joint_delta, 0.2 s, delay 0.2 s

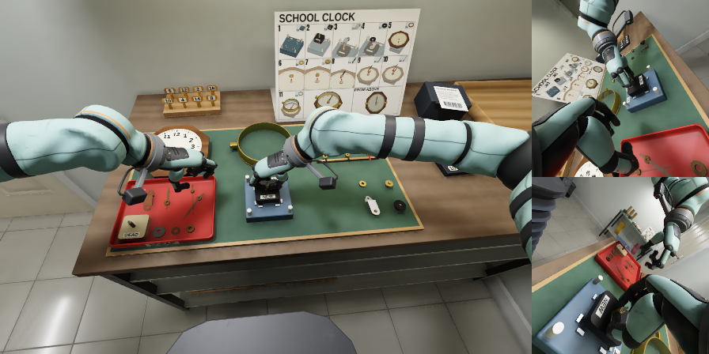R joints 72 54 -70 110 104 -51 -10, 440 -37 68, 4 8 -100, 5 100 8, 0, tips 15 29 90, 16 44 92, 5 37 53. L joints 77 70 -73 124 88 -52 31, 437 109 109, 0 -1 -100, -51 86 -1, 18, tips 14 -18 90, 14 -61 91, 5 -37 62. Torso joints 227. Base. Head -5 46. Camera 148 -7 520, 58 -6 -81, -8 -100 1

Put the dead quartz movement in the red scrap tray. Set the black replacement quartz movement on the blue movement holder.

R497505499506487505507500t501504498i500496497m500500500 L498501501500499502498501t500500500i499500500m500500499 B500500500
